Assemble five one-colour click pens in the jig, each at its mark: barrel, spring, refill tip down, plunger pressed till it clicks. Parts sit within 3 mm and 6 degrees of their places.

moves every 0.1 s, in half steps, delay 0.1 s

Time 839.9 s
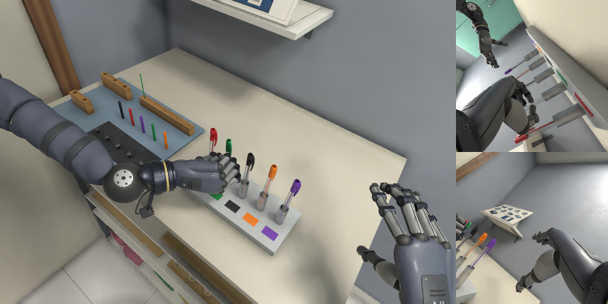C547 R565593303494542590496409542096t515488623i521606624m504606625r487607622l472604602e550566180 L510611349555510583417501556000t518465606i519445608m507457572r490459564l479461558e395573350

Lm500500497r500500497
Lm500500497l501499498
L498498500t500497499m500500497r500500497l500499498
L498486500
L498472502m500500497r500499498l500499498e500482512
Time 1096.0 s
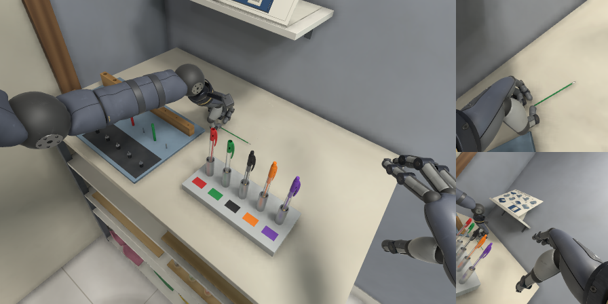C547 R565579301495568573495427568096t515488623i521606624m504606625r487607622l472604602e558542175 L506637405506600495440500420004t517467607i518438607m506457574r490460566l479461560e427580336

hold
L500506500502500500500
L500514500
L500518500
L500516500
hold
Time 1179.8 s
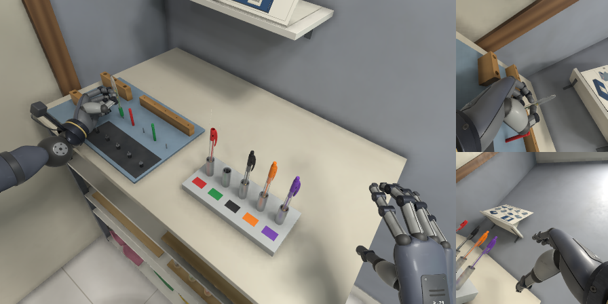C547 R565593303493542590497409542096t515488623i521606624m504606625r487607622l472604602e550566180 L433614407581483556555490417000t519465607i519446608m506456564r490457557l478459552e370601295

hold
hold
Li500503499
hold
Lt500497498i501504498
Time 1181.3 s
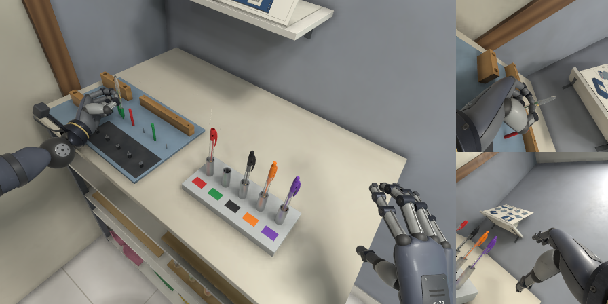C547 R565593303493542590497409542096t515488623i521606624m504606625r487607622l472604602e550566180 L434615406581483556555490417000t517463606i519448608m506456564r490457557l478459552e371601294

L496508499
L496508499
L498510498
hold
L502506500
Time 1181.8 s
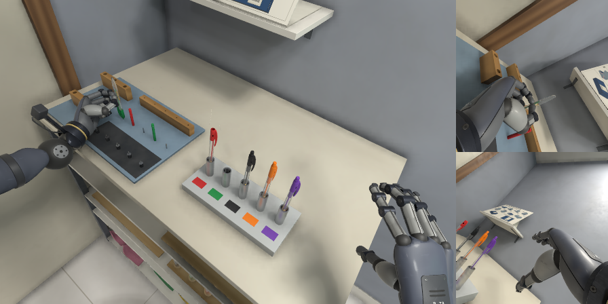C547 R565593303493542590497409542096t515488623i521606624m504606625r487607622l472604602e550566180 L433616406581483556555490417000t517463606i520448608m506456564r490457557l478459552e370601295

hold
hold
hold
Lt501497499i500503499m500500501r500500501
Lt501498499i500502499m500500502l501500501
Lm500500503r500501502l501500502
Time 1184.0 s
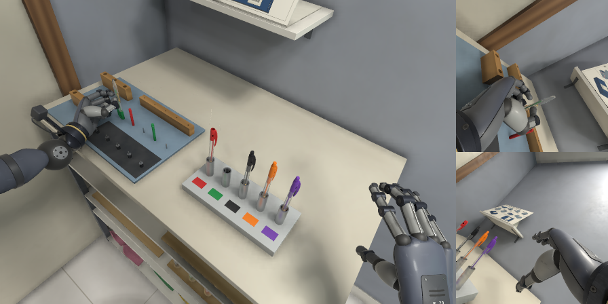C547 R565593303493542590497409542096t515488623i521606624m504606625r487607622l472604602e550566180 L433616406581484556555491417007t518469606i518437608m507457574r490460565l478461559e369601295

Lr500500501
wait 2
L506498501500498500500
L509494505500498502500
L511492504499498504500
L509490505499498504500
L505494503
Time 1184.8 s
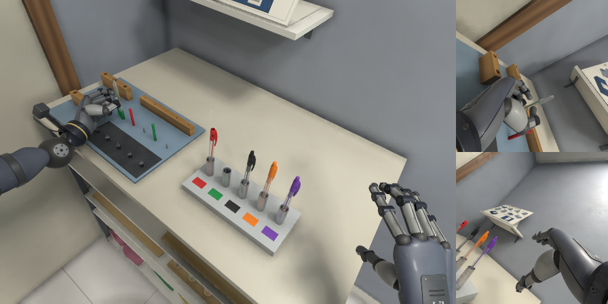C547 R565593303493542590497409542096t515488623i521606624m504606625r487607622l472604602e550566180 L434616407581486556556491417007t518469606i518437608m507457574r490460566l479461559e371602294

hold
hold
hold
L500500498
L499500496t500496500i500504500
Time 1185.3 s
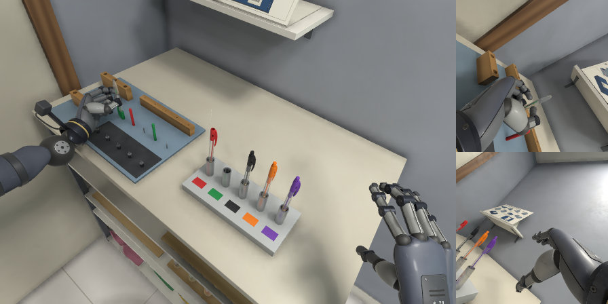C547 R565593303493542590497409542096t515488623i521606624m504606625r487607622l472604602e550566180 L435615407581487557556492418007t518469606i518437608m507457574r490460566l479461559e372602293

Lt500495500i500505500
Li501505500
Li501505500
Lt500499500i501505500
Lt500499500i500505500
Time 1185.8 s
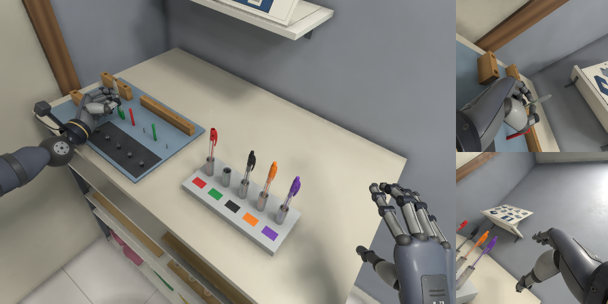C547 R565593303493542590497409542096t515488623i521606624m504606625r487607622l472604602e550566180 L434615407581487557556492418000t518464606i519444608m507457574r490460566l479461559e372602293

Lt500502499i500501499
Lt500499498i500502498m500500499r500500498l500500499
Lt501497498i501503498m500500497r500500497l500500497
Lt501496498r500500497l501500497
Li501504498m500500497r500500497
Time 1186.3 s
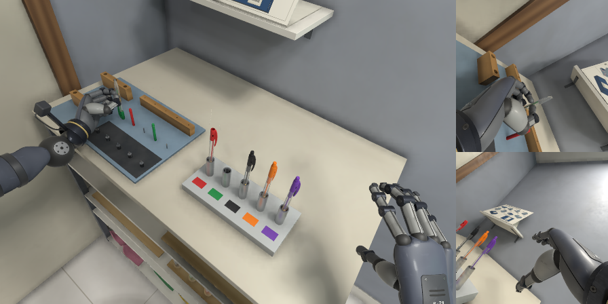C547 R565593303493542590497409542096t515488623i521606624m504606625r487607622l472604602e550566180 L434615407581487557556492418000t517465606i519445608m507456573r490460564l479461558e372602293

Lt500496498m500500497r500500497l501499498
Lm500500497r500500497l500500498
Lm500500497r500500497l500500498
L500496500
L500492500m500500497r500499498l500499498
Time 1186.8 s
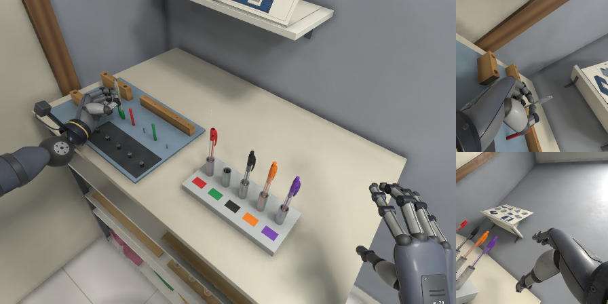C547 R565593303493542590497409542096t515488623i521606624m504606625r487607622l472604602e550566180 L434615407581487557556492418000t518465606i519445608m507456568r490460560l479461554e372602293

L500488498
L500484498
L500482500m500499499r500499499l500499499
L498482500e501502494
L500486500
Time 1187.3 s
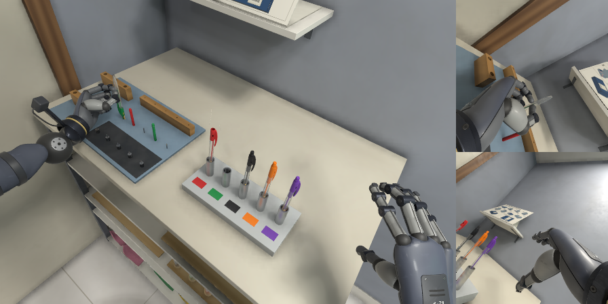C547 R565593303493542590497409542096t515488623i521606624m504606625r487607622l472604602e550566180 L434611407581487557556492418000t517465606i519445608m507456565r490459558l478460552e373603291

L500490500
L500494500
hold
hold
hold
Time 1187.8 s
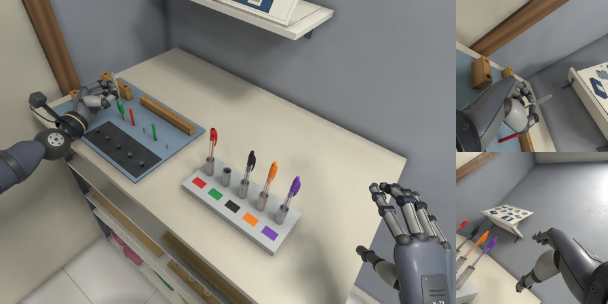C547 R565593303493542590497409542096t515488623i521606624m504606625r487607622l472604602e550566180 L434609407581487557556492418000t517465606i519446608m507455564r490458557l478459552e374603290

L500498500
hold
L500498500
L500496500
hold
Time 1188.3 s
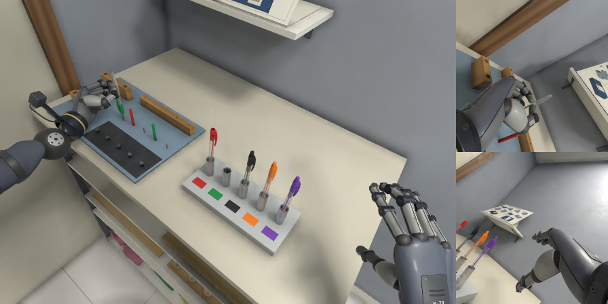C547 R565593303493542590497409542096t515488623i521606624m504606625r487607622l472604602e550566180 L434609407581487557556492418000t517465606i519446608m507455564r490458557l478459552e374603290

L500496500
hold
L498498500
L498498500
hold
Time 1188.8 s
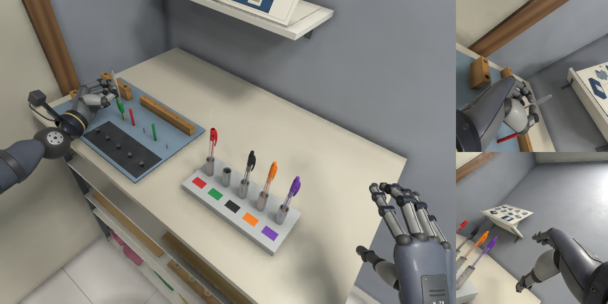C547 R565593303493542590497409542096t515488623i521606624m504606625r487607622l472604602e550566180 L434608407581487557556492418000t517465606i519446608m507455564r490458557l478459552e375604289

hold
L497500496
L493500491
L490500489502500502500
L488498490505500503500
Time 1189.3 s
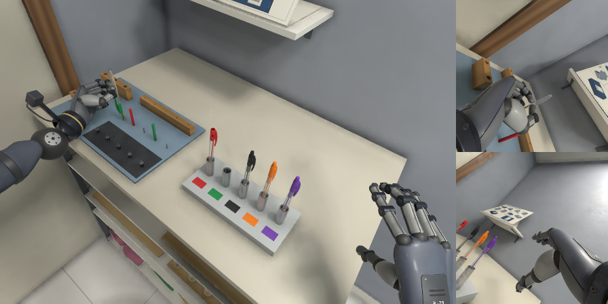C547 R565593303493542590497409542096t515488623i521606624m504606625r487607622l472604602e550566180 L433608405581487557556492418000t517465606i519446608m507455564r490458557l478459552e373603288

L485500492507500503500
L481502495507500503500
L470504502502496502500
L463506508500494500500
L460510500500494500500
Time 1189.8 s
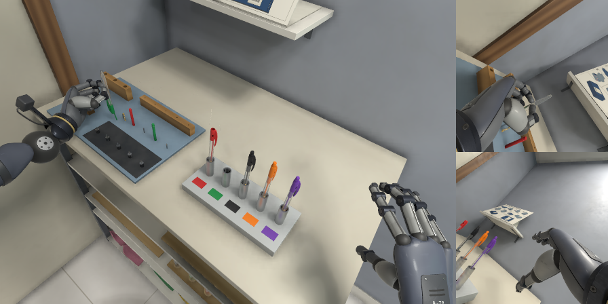C547 R565593303493542590497409542096t515488623i521606624m504606625r487607622l472604602e550566180 L426609405580487558558496419000t517465606i519446608m507455564r490458557l478459552e367601289

L460512488500494500500
L462514475
L465512469
L469512468500502502500
L476512471497504505500
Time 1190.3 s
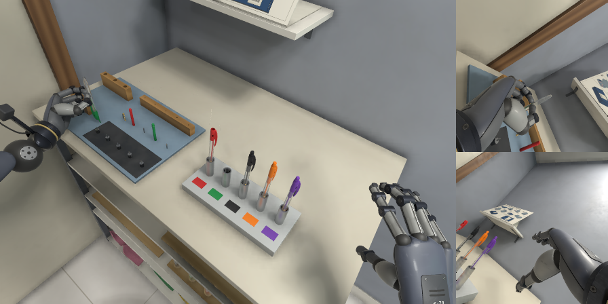C547 R565593303493542590497409542096t515488623i521606624m504606625r487607622l472604602e550566180 L417612400579487560560496420000t517465606i519446608m507455564r490458557l478459552e361598285

L490510485492504511500
L504506501488502518500
L513502508485502520500
L516500510485502520500
L513498508485502522500
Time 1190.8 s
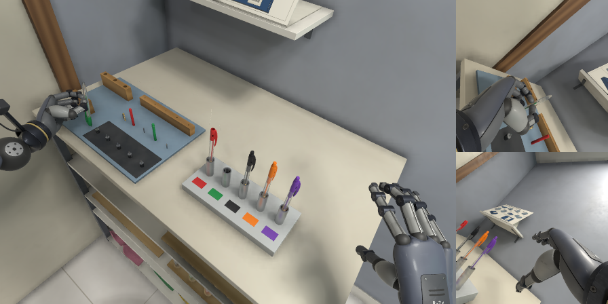C547 R565593303493542590497409542096t515488623i521606624m504606625r487607622l472604602e550566180 L417614398581504558559496419000t517465606i519446608m507455564r490458557l478459552e363599278

L513502508485502522500
L515508506483502521500
L515508508485500520500e578508509
L511506508485500520500e550502513
L512504510485500522500t501496499r499499500e535502517
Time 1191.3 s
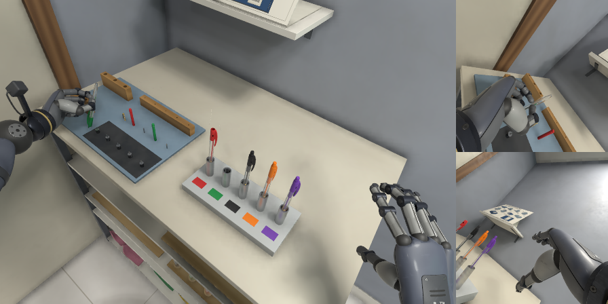C547 R565594303493542590497409542096t515488623i521606624m504606625r487607622l472604602e550566180 L421616400579527555558497419000t517465606i519446608m507455564r490458557l478459552e395607273

L513506508483500523500e527502518
L513506508485500522500e519502519
L513506508485500522500e513500520
L511508508485500522500e505500521
L509508509485498520500e500500524
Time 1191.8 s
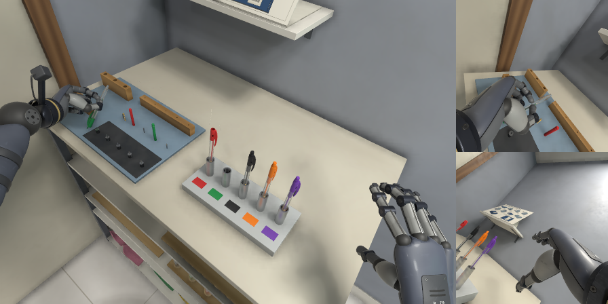C547 R565593303493542590497409542096t515488623i521606624m504606625r487607622l472604602e550566180 L424619402570552549559498419000t518465607i519446608m507455564r490458557l478459552e402607279

L509508507485500520500e496500525
L511508506485500522500e492500527
L511508508485500522500e487500532
L511510506485500520500e483500533
L509510505485500520500e481498535
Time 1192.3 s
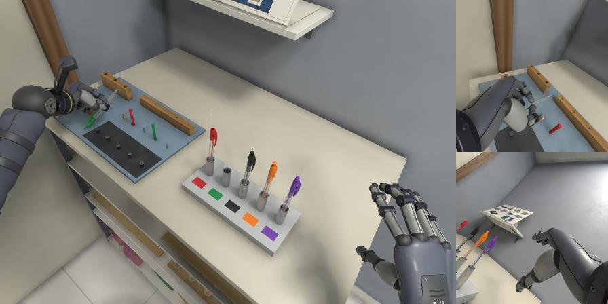C547 R565593303493542590497409542096t515488623i521606624m504606625r487607622l472604602e550566180 L426622404557571541560498420000t518465607i519446608m507455564r490458557l478459552e399607287

L509510505485500520500e477498538
L507510505485500520500e478496540
L507510503488500516500e481496533
L505506503492502511500e485496524
L502504502495502507500
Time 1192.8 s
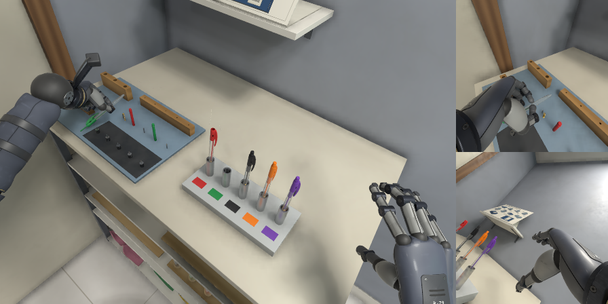C547 R565593303493542590497409542096t515488623i521606624m504606625r487607622l472604602e550566180 L427625405545584532560499420000t518465607i519446608m507455564r490458557l478459552e394606295

hold
hold
hold
hold
L502502502497500505500e493498509
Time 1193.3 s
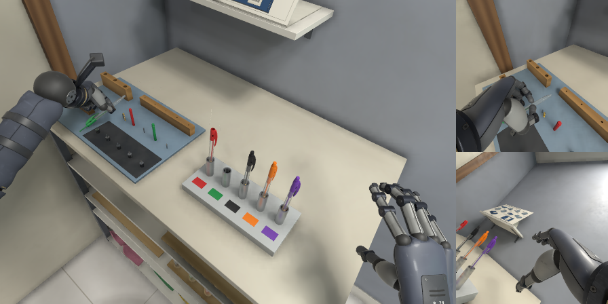C547 R565593303493542590497409542096t515488623i521606624m504606625r487607622l472604602e550566180 L427625405544584531560499420000t518465607i519446608m507455564r490458557l478459552e394606296

L504504501493500509500e489496522
L507504505490498514500e485492537
L509504507485498520500e489488548
L507494507483500525500e502486552
L505484505481500525500e515486550
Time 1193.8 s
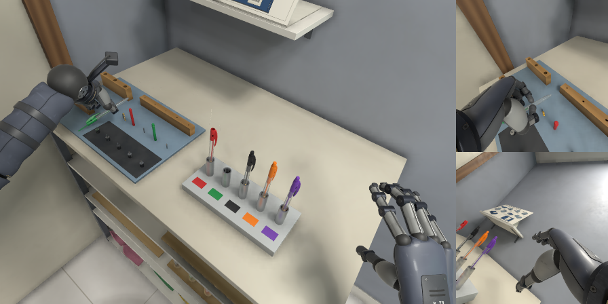C547 R565593303493542590497409542096t515488623i521606624m504606625r487607622l472604602e550566180 L429627405532592524561499420000t518465607i519446608m507455564r490458557l478459552e392604303

L505478503481500525500e521484549
L507476503481500525500
L507476503481500525500
L506474501483502525500
L516470498487512518500
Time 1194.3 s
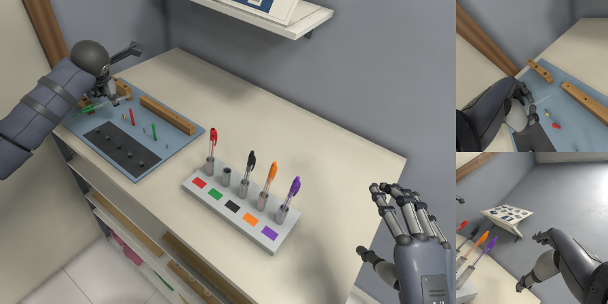C547 R565593303493542590497409542096t515488623i521606624m504606625r487607622l472604602e550566180 L429621406510599508561500421000t518465607i519446608m507455564r490458557l478459552e398600316

L528466496492520511500
L537462492497526507500
L543460492499530504500
L547460491498530502500
L551464492498530502500
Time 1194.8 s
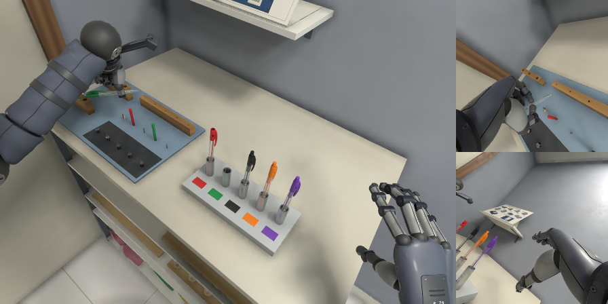C547 R565593303493542590497409542096t515488623i521606624m504606625r487607622l472604602e550566180 L438611404501600501542501409000t518465607i519446608m507455564r490458557l478459552e401597322

L559468491498530502500
L565476488498530502500
L573486487500530500500
L577496489500530500500e522492509
L583502486500530500500
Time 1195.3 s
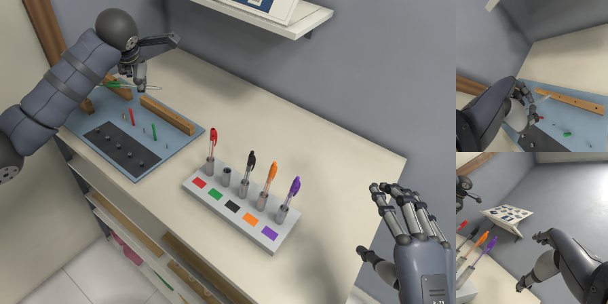C547 R565593303493542590497409542096t515488623i521606624m504606625r487607622l472604602e550566180 L457605400499600500513501401000t518465607i519446608m507455564r490458557l478459552e408594327

L587504487500528498500e526488512
L589508485500528498500e528486512
L589506487500528500500e525482521
L589506485500528500500e524478523
L589504487500526498500e522474527
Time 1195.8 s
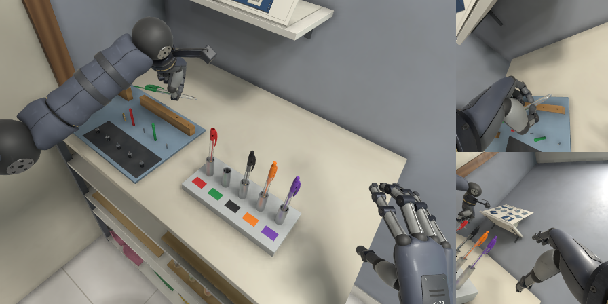C547 R565593303493542590497409542096t515488623i521606624m504606625r487607622l472604602e550566180 L481607397499600500487500401000t518465607i519446608m507455564r490458557l478459552e415589331

L589506485500526498500e526472526
L589506485500528498500e528470526
L589506485500528498500t501496498i500503499e534468523
L589504487500528498500e544470514
L589504487502528500500e553472502
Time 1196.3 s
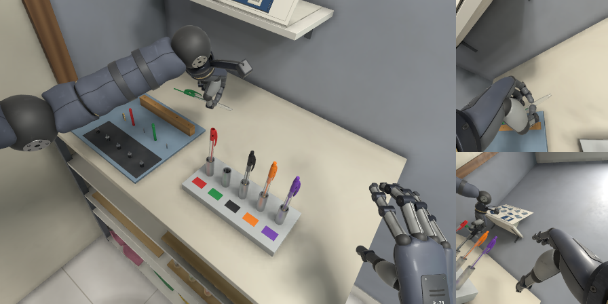C547 R565593303493542590497409542096t515488623i521606624m504606625r487607622l472604602e550566180 L502608393500600500465500406000t518465607i519446608m507455564r490458557l478459552e422583337

L587506485502528500500
L575510487500528498500
L561516489499528496500
L547534493494518489500
L540552494487506480500
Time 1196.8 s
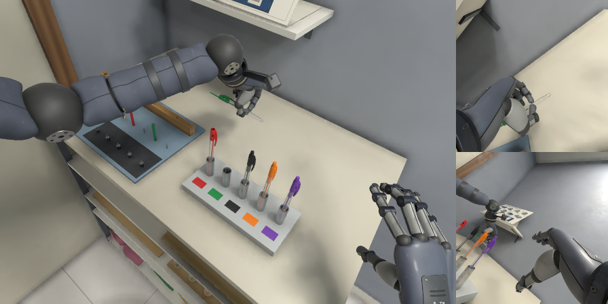C547 R565593303493542590497409542096t515488623i521606624m504606625r487607622l472604602e550566180 L523611390501600500442501418000t518464606i519445608m507455564r490458557l478459552e435576336

L524566497482500476500
L510570497482500476500
L502568500482500476500
L498558500485500478500
L496534501487498482500
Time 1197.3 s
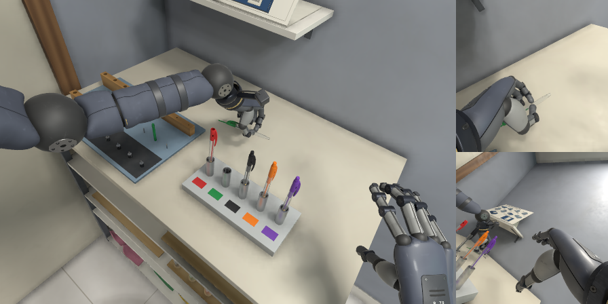C547 R565593303493542590497409542096t515488623i521606624m504606625r487607622l472604602e550566180 L528629388521596484441499419000t518464606i519445608m507455564r490458557l478459552e436578333

L496510503490498485500
L494496503490500485500
L492492503490500485500
L493490505490500485500
L495488505490500487500
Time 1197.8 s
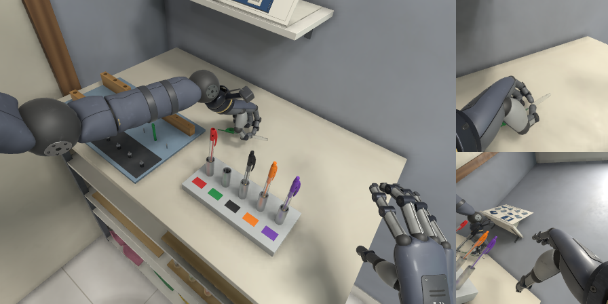C547 R565593303493542590497409542096t515488623i521606624m504606625r487607622l472604602e550566180 L527630388534590475442500419000t518464606i519445608m507455564r490458557l478459552e433580333

L494488503488500488500
L496486503488500486500
L495486505490500485500
L493486505490500487500
L496486503490500487500
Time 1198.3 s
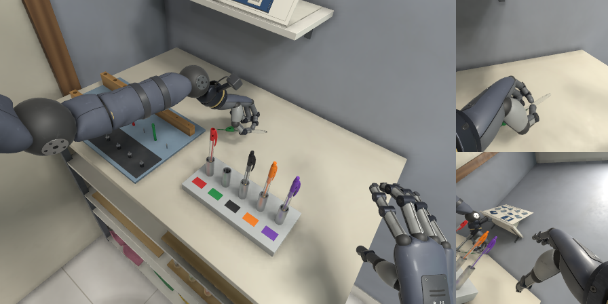C547 R565593303493542590497409542096t515488623i521606624m504606625r487607622l472604602e550566180 L527626389545582466442499419000t518464606i519445608m507455564r490458557l478459552e430581333

L502486500492500489500
L509488493
L516486487
L520486483500500502500
L520488485502500502500
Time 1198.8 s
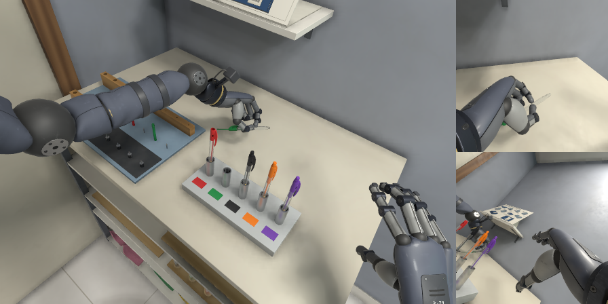C547 R565593303493542590497409542096t515488623i521606624m504606625r487607622l472604602e550566180 L529623388550578462441498419000t518464606i519445608m507455564r490458557l478459552e430582333

L518492485503500504500
L518494487503500506500
L518498487505500505500
L516502486505500505500
L516502486505500507500
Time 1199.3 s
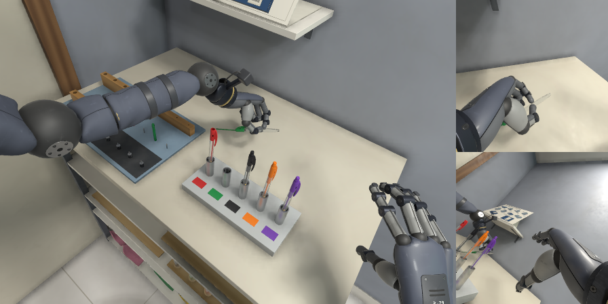C547 R565593303493542590497409542096t515488623i521606624m504606625r487607622l472604602e550566180 L534621384547581465442499419000t518464606i519445608m507455564r490458557l478459552e433581332

L516502487505500507500
L516502487505500507500
L514504488505500507500
L515502490507500507500
L515504490507500507500
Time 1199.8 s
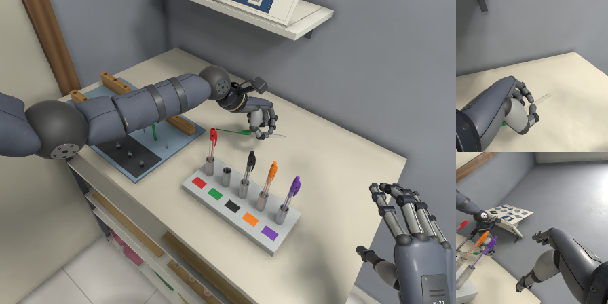C547 R565593303493542590497409542096t515488623i521606624m504606625r487607622l472604602e550566180 L538622381541586469442499419000t518464606i519445608m507455564r490458557l478459552e437580330

L514506488505500505500
L512508488505500507500
L513508490505500507500e510490503
L515506490505500507500e511486506
L515506490505500505500e511488504
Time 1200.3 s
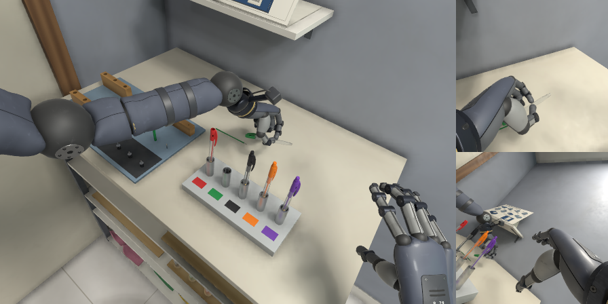C547 R565593303493542590497409542096t515488623i521606624m504606625r487607622l472604602e550566180 L541624378535590474442499419000t518464606i519445608m507455564r490458557l478459552e440578329

L516506486505500505500t500497498i501504498e512490500
L511502490
hold
hold
hold
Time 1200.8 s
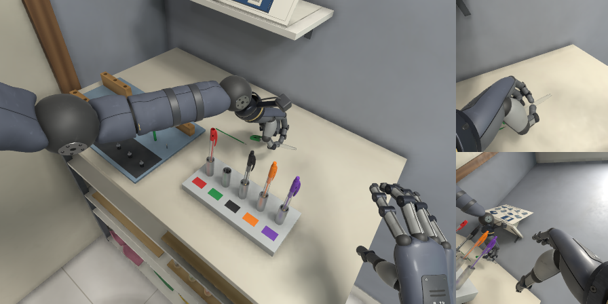C547 R565593303493542590497409542096t515488623i521606624m504606625r487607622l472604602e550566180 L544625376533591476442500419000t518465606i519446608m507455564r490458557l478459552e443576330

L507502495500500502500
L514502488503500504500
L513500490
hold
hold
